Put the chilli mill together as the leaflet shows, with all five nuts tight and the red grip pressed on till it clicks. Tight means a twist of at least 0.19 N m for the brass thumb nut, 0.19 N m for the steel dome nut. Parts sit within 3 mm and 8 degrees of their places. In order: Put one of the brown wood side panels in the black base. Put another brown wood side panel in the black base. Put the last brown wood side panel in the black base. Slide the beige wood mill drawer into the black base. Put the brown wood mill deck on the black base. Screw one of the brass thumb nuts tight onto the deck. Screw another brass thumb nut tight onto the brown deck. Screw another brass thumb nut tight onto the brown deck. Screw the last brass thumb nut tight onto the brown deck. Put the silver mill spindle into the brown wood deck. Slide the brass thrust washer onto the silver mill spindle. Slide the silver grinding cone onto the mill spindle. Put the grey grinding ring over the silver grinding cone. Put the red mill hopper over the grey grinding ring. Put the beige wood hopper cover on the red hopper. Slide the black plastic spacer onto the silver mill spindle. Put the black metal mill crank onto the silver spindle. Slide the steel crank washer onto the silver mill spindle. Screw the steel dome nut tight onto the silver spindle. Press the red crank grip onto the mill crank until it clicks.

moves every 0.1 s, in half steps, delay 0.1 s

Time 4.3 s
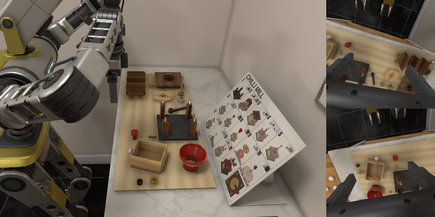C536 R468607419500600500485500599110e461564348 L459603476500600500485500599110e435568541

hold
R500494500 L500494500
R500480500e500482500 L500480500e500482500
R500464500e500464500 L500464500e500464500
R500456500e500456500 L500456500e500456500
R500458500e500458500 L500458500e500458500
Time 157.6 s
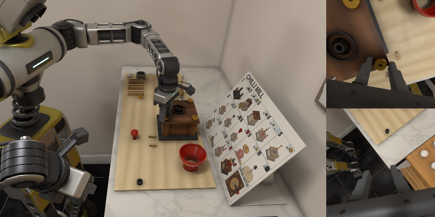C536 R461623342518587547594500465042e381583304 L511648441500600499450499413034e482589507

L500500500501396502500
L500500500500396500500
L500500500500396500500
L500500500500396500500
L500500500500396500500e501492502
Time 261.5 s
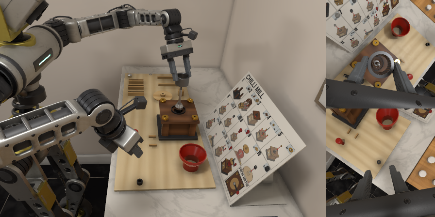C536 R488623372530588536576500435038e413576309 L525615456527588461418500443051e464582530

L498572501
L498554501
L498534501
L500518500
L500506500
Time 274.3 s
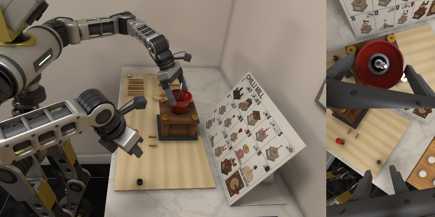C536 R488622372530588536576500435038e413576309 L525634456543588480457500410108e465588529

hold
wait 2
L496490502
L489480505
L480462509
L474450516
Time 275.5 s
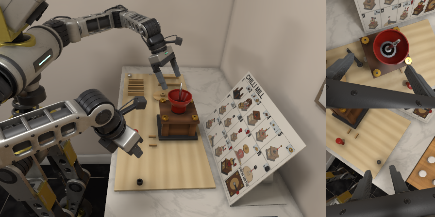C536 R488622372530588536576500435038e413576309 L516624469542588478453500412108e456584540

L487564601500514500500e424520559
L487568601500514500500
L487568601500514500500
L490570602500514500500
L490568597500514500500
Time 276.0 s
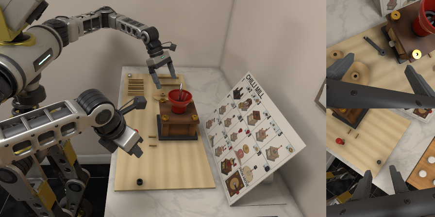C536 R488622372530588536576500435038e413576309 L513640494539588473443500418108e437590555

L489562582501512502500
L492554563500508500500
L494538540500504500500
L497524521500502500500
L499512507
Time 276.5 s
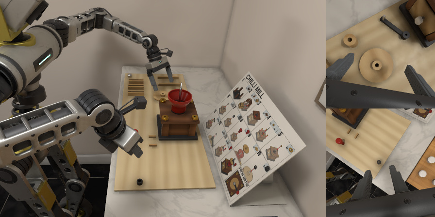C536 R488622372530588536576500435038e413576309 L511656515536588469436500423108e426593560

hold
L500500500
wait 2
L500506500
L500516500
L500532500503502501500
L500542500
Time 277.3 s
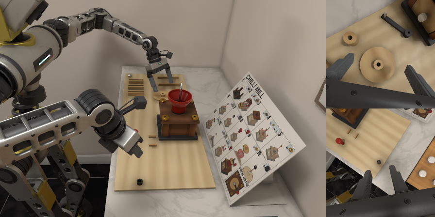C536 R488622372530588536576500435038e413576309 L511658515536588469435500424108e426593560

L500542500
L500536500
L500524500
L498512501
hold
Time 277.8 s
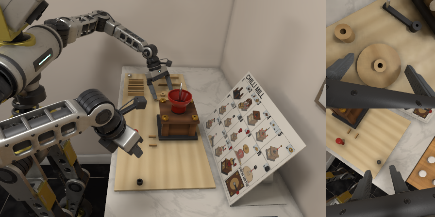C536 R488622372530588536576500435038e413576309 L511669515535589470435500424108e429596558

hold
L500500500
hold
L500500500500500500460
L500500500500500500460
L500500500500500500460
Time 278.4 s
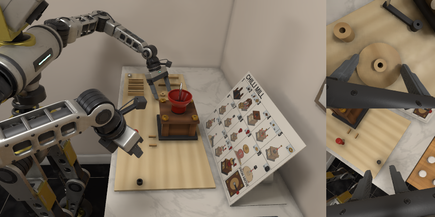C536 R488622372530588536576500435038e413576309 L510669515535589470435500424072e429596558

L500500500500500500460
L500500500500500500460
L500500500500500500472
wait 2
L502492499
L503482497
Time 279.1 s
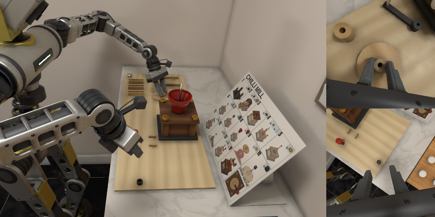C536 R488622372530588536576500435038e413576309 L510669515535589470435500424025e429596558

L504462485
L505444473
L511424457
L515412442e525478493
L518406434e535476486
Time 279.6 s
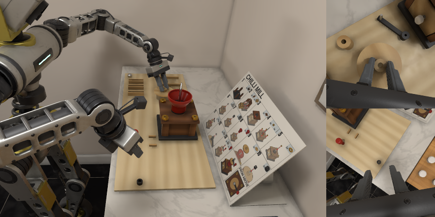C536 R488622372530588536576500435038e413576309 L512657509535589470435500424025e430594558

L518406430
L518408430
L520406429
L519406427
L519408427
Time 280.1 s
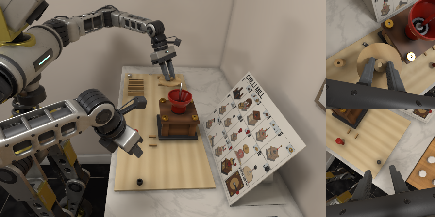C536 R488622372530588536576500435038e413576309 L516633493535589470435500424025e442588552

L520414425
L522422419
L522438415
L522458415
L519482427e538476445
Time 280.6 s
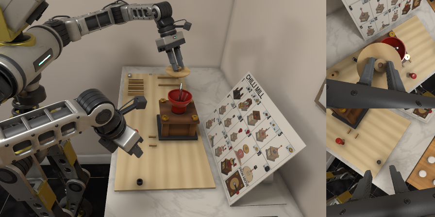C536 R488622372530588536576500435038e413576309 L523609469535589470435500424025e458579538

L514502445
L507514468
L503518488
L501516497
L500510500
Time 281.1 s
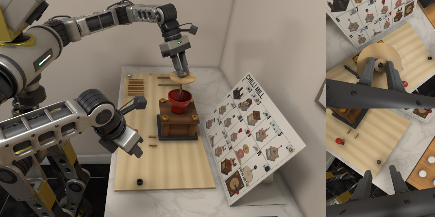C536 R488622372530588536576500435038e413576309 L526609456535589470435500424025e464577528

L501506502
hold
hold
hold
L500502500
L497506499
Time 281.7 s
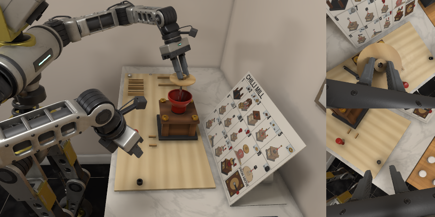C536 R488622372530588536576500435038e413576309 L526610456535589470435500424025e464578529

L497514499
L498522501
L498528501
L497530499
L499524498
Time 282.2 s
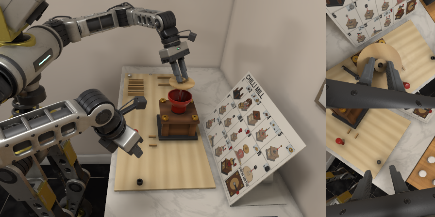C536 R488622372530588536576500435038e413576309 L525615456535589470435500424025e464580530

L500514500
L500508500
L500506500
L500504500
L500504500
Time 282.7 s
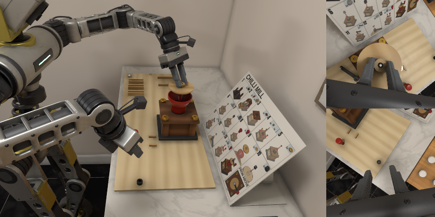C536 R488622372530588536576500435038e413576309 L525619456535589470435500424025e464581530

hold
L500502500
hold
hold
hold
L500506500
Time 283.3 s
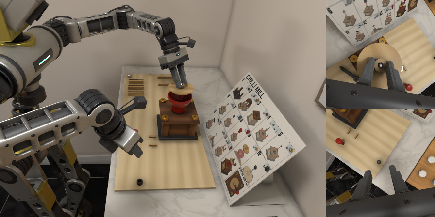C536 R488622372530588536576500435038e413576309 L525620456535589470435500424025e464582530

L500516500
L498526501
L498530501
L500526500
L500518500
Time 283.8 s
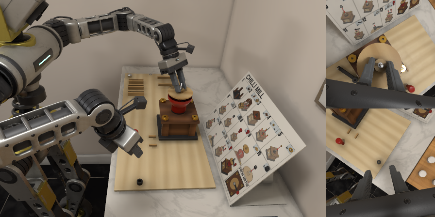C536 R488622372530588536576500435038e413576309 L525625456535589470435500424025e464584531

L500512500
L501508502
hold
L500500500
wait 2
L500498500500500500519
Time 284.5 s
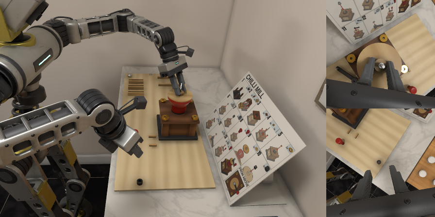C536 R488622372530588536576500435038e413576309 L525628456535589470435500424025e464585531

hold
hold
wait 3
L496492502
L492480506
L485466516
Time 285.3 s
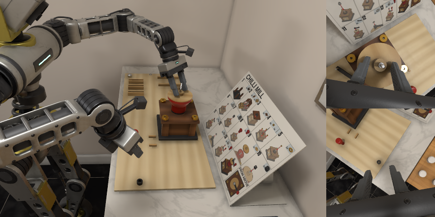C536 R488623372530588536576500435038e413576309 L525628456535589470435500424044e464585531

L478460523500504500500
L472472539500514500500
L468492555500526500500
L467524572500538500500
L468550583500546500500
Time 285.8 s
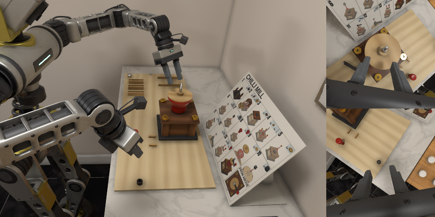C536 R488622372530588536576500435038e413576309 L519620465532588467427501431044e457584539

L466564588499552503500
L465570591501554502500
L466570593500554500500
L466568593500554500500
L470562582500548500500e472510515
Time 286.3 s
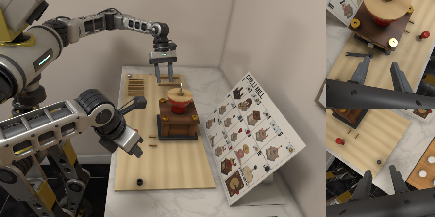C536 R488622372530588536576500435038e413576309 L510635487515589456405500468044e441592552

L473554570500542500500e485502509
L481538550500530500500e489506505
L490522531500518500500e498508501
L494510516502510499500
L498504505
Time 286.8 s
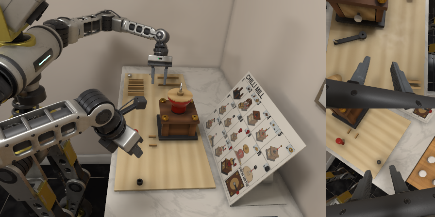C536 R488622372530588536576500435038e413576309 L504649506498588453400500504044e437594555

L500500500500500500500
hold
hold
R503512505
R503530512
R505554520
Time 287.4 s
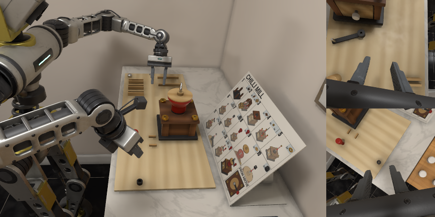C536 R488623372530588536576500435038e414576309 L503650507497588453400500507044e437594555

R509578529
R512598536
R511606539
R510598535e550516523
R508582527
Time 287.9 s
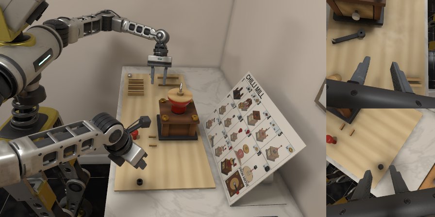C536 R490646380530589536576500435038e423580312 L503650507497588453400500507044e437594555

R505558515 L500500500
R502534508
R500514504
hold
R500500500
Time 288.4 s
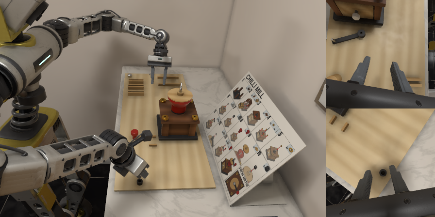C536 R492660385530588536576500435038e430584315 L503650507497588453400500507044e437594555

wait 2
R501508497
R501516497
R501530497
R500540500
R500542500
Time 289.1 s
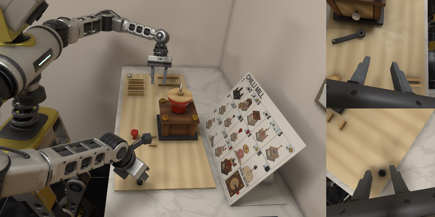C536 R492663384530588536576500435038e431585316 L503650507497588453400500507044e437594555

R500538500
R500524500
R500512500
hold
hold
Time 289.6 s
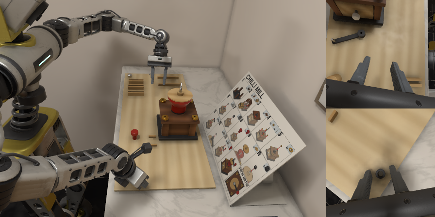C536 R492672384530588536576500435038e433589317 L503650507497588453400500507044e437594555

hold
R500500500499500498462
hold
hold
hold
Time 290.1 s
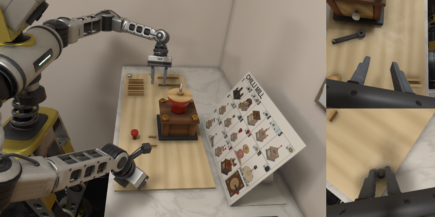C536 R492672384531588535576499435019e433589317 L503650507497588453400500507044e437594555

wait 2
R501492502
R504482509
R512466525
R520452544e531472523
R529436564
